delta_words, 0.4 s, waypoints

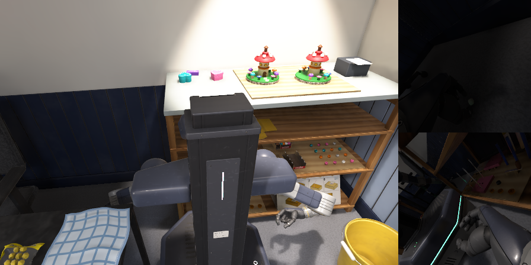R 403 1076 725, -69 18 -70, -66 22 72, 24, tips 15 27 124, 24 66 126, 6 66 126, -10 40 66, -21 39 59. L -613 1270 964, -8 100 -4, 90 5 -44, 15, tips 15 -26 124, 15 -67 125, 6 -44 74, -10 -40 66, -21 -39 60. Base. Camera 1303, -2 55 83, 100 3 0

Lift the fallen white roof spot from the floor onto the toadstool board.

R right 0 close 1t500500500i500500500m500499500r500500500l499500500 L down 9 ccw 1 close 1t500500500i500500500m500500499r500500500l500500501 B500500500
